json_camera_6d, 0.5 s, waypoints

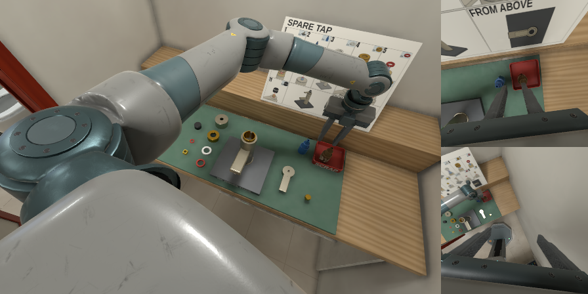R 415 -110 2, 13 61 78, 54 62 -57, 128. L 388 -28 732, 1 56 83, 91 35 -24, 40. Base. Head 44 56. Camera 717, 0 -56 -83
{"right": {"position": [0.415, -0.110, 0.002], "rotation": [0.834, -0.491, 0.250, 0.537, 0.621, -0.571], "gripper": 0.128}, "left": {"position": [0.388, -0.028, 0.732], "rotation": [0.424, -0.752, 0.505, 0.906, 0.348, -0.242], "gripper": 0.040}, "base": [0.000, 0.000, 0.000], "head": [0.771, 0.972]}

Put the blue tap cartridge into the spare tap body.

{"right": {"position": [0.413, -0.112, 0.003], "rotation": [0.834, -0.492, 0.249, 0.537, 0.620, -0.573], "gripper": 0.128}, "left": {"position": [0.336, -0.038, 0.763], "rotation": [0.418, -0.752, 0.510, 0.908, 0.344, -0.237], "gripper": 0.040}, "base": [0.000, 0.000, 0.000], "head": [0.769, 0.971]}
